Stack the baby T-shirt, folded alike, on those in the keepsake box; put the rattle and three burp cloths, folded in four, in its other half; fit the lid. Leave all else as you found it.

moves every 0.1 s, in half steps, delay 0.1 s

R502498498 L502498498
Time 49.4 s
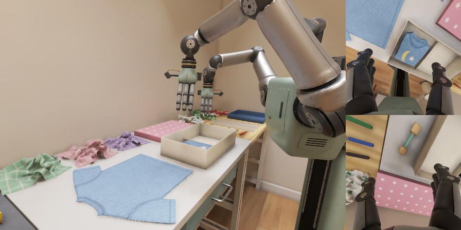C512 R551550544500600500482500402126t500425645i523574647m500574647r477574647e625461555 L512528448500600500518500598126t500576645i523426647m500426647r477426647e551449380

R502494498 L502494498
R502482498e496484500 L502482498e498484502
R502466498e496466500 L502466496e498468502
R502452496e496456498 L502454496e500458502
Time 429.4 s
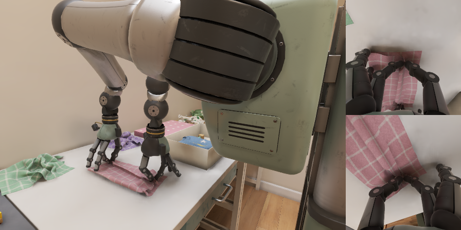C512 R485583398500600503586499551000t500490645i523577645m500507647r477584643e505463449 L440584427500600497556503583000t500511644i523422645m500494646r477422645e445474363

Rt500515493r500503498
R504500498t500510495i500506497m500482490r500507496 L502498502t500491496i500495497m500514493r500495497
R506500501t500500498i500514492m500496496r500515490 L504498504t500501499i500486492m500499498r500486492
R506500503t500492500i500518489m500508499r500519485 L506500505t500509500i500478486m500488500r500482489
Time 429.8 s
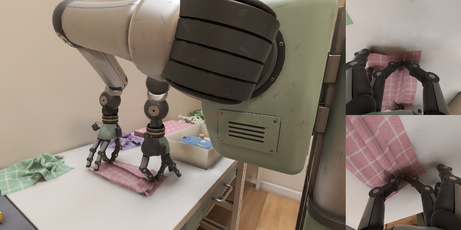C512 R485583398500600502586499551000t500490645i523580644m500507647r477586642e506463449 L440584427500600497556503583000t500512644i523420644m500494646r477420644e445474364

R506500503t500491501i500515491m500510500r500514489 L506498505t500511501m500486501r500484489
R506498503t500491501i500510493m500511501r500509492 L506498503i500488491m500487502r500489492
Rt500495500i500507495m500505500 L504498502t500505501m500494501r500493494
R504498500t500497500i500505496m500502500 L504498504t500502500r500495496
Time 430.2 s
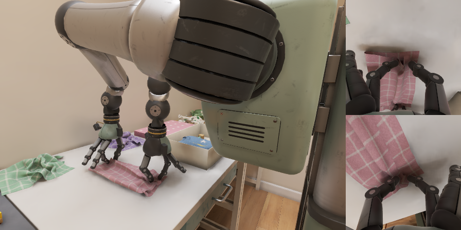C512 R487583399500600502586499551017t500482645i523598633m500517647r477599632e506463450 L441584428500600497556503583023t500521645i523399630m500481646r477401632e445475365

R504500502t500499500r500502498 L504500504
L504500500
Rt500501500i500501499 L504500498
R502500498r500502498 L502500498
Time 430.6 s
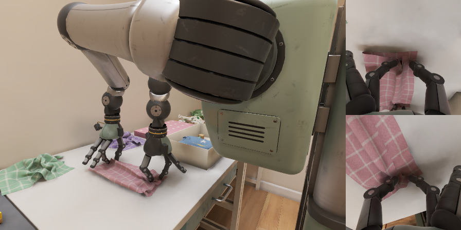C512 R487583399500600502586499551019t500481645i523602630m500517646r477598633e506463450 L441584429500600497556503583024t500522645i523398629m500480647r477397629e446475365

R502502498 L502502498
hold
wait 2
R502498498 L500496498
R502494500 L500492498
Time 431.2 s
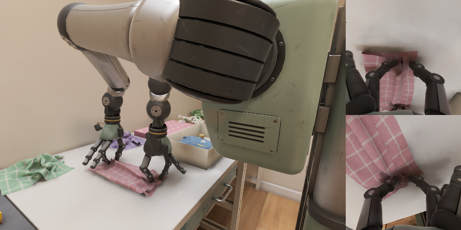C512 R487583399500600502586499551018t500481645i523603629m500517646r477596635e506464450 L441584429500600497556503583024t500522645i523398629m500480647r477397629e446475365

R502488500 L502486498
R502482498r500504497 L502482496502498500500
R502480498502502502500 L502480496
R500482498 L502480496
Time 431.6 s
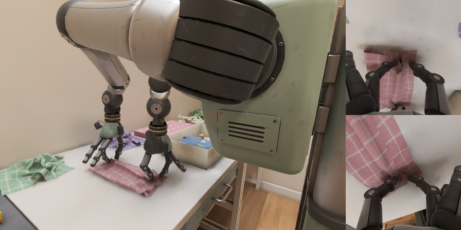C512 R487581399500600502586499551018t500482645i523603629m500517646r477596635e507462451 L441582429500600497555502583024t500522645i523398629m500480647r477397629e446474364

R500486498r500504496 L502484498
R502490498r500504496 L500490498
hold
Rr500503498
